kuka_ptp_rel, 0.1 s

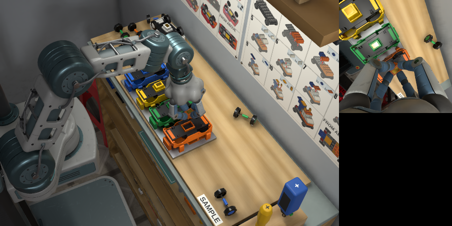R joints 119 -127 26 87 3 57 76, 447 -94 138, 18 -1 -98, 31 -95 6, 14, tips 0 -16 157, 21 0 156, 0 17 156, -21 0 156. Torso joints 543. Base. Camera 51 -813 1135, 26 57 -78, 91 -42 0

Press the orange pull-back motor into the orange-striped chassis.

PTP_REL {A1 -0.74, A2 1.00, A3 -0.77, A4 1.30, A5 -0.14, A6 -0.53, A7 -0.11}
GRIP(0.0)
